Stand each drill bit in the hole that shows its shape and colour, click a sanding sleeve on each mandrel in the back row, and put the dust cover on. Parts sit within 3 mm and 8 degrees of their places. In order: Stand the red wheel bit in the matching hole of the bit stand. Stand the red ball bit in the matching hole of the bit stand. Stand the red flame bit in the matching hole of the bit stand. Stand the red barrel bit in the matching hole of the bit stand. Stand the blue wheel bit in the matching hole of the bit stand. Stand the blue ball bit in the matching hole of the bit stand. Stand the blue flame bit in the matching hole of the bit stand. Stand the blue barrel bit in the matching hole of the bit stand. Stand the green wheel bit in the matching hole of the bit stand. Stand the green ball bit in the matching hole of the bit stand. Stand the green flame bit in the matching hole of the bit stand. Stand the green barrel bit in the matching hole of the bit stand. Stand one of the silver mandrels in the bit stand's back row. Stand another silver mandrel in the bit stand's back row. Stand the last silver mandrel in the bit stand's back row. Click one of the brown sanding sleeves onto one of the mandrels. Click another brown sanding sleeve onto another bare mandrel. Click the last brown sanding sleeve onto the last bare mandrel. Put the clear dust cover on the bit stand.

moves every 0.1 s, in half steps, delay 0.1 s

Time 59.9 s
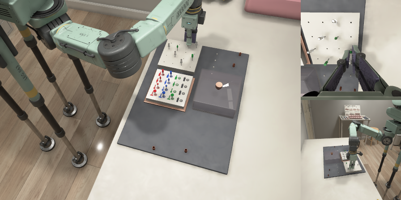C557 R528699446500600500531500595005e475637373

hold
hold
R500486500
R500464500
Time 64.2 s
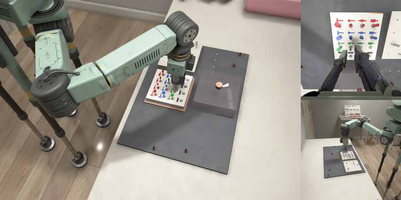C557 R513692391497600501531500595018e437641347

R512470605499500498500
R512488611
R511496616501500498500
R510502614501500496500
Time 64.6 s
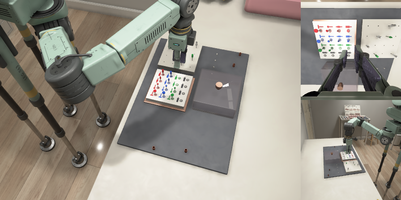C557 R515686411497600500531501595018e448635354

R511504616
R509516602
R507534575499500498500e549498538
R505550546e531508520
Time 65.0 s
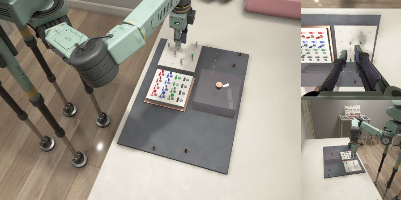C557 R517686432499600500531500595018e462632363

R502554520
R499546504
R501530498
R501514498
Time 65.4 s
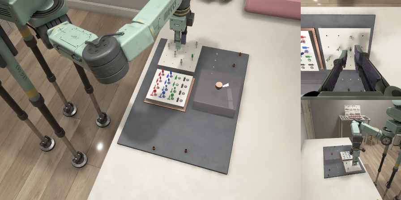C557 R518697441500600499531501595018e467635366

R500506500
hold
hold
hold
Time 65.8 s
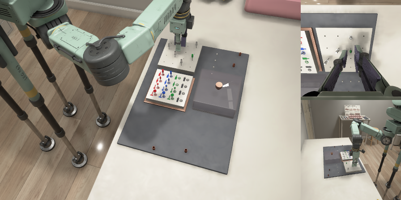C557 R518699440500600500531500595018e467636366

R500500500500500500482
hold
hold
hold
hold
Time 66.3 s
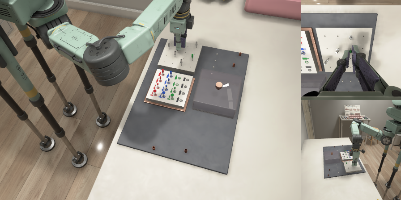C557 R518699440500600500531500595006e467636366

hold
hold
hold
R500486500
